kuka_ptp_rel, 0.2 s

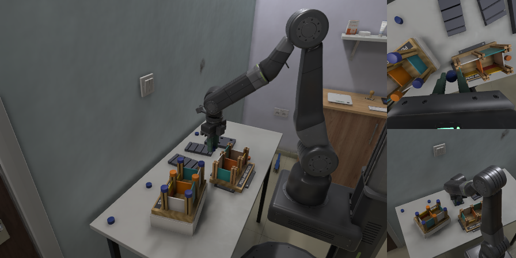R joints -15 23 104 0 53 30, 445 34 196, 0 0 -100, -27 -96 0, 26. Torso joints 463. Base. Camera 121 838 747, 41 -78 -47, -89 -46 1

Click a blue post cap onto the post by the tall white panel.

PTP_REL {A1 2.27, A2 1.96, A3 3.12, A4 -0.01, A5 -5.10, A6 -2.25}
GRIP(0.7)
